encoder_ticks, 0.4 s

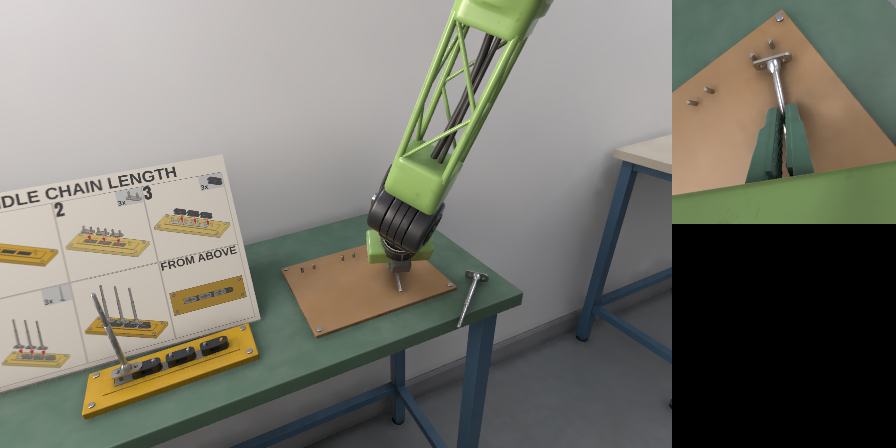R joints -1 48 111 -94 31 -37, 900 -112 832, 36 -50 -79, -81 -58 0, 7. Torso joints 621. Base. Camera 568 488 1299, 55 -69 -47, -81 -58 -8
2040,2589,3308,979,2395,1626,7,621,0,0,2048

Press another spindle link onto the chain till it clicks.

2037,2566,3299,1069,2377,1535,0,621,0,0,2048
